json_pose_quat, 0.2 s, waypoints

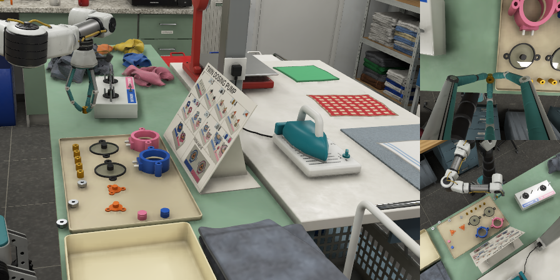R 420 -251 109, 0 0 -100, -58 -82 0, 16, tips 0 -13 200, 12 7 200, -13 7 200. Base. Camera 61 -1924 752, 41 82 -40, 91 -42 7
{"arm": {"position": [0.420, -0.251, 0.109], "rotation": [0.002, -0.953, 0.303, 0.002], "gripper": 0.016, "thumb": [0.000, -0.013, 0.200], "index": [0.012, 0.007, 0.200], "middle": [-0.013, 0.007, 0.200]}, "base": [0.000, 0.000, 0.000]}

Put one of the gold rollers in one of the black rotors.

{"arm": {"position": [0.459, -0.202, 0.134], "rotation": [-0.002, -0.950, 0.314, 0.001], "gripper": 0.001, "thumb": [0.000, -0.009, 0.198], "index": [0.006, 0.003, 0.198], "middle": [-0.007, 0.004, 0.197]}}
